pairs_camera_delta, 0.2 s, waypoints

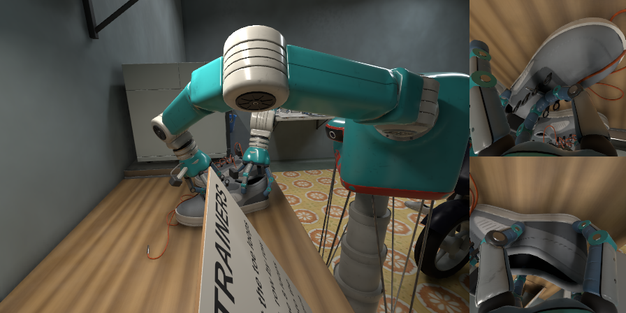R 51 99 692, -17 99 -4, 89 13 -43, 85, tips 0 -54 124, 56 0 123, 0 45 123, -57 0 124. L -68 94 645, 41 80 44, -83 52 -19, 0, tips 0 5 112, 96 0 108, 0 -6 113, -93 0 111. Base. Camera 364, -3 -95 -30

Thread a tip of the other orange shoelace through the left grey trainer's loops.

R: position x=+0 y=+3 z=+0 rotation rx=-0.8 ry=-0.1 rz=+0.4 grip=-15 thumb thumb_x=+1 thumb_y=+30 thumb_z=-5 index index_x=-45 index_y=+5 index_z=-9 middle middle_x=+10 middle_y=-44 middle_z=-17 ring ring_x=+35 ring_y=+5 ring_z=-3 | L: position x=+1 y=+1 z=-6 thumb thumb_x=+0 thumb_y=-6 thumb_z=-1 index index_x=-1 index_y=+0 index_z=+1 middle middle_x=+0 middle_y=+7 middle_z=+0 ring ring_x=-3 ring_y=+0 ring_z=-3 | base forward=+0 left=+0 turn_left=+0.0
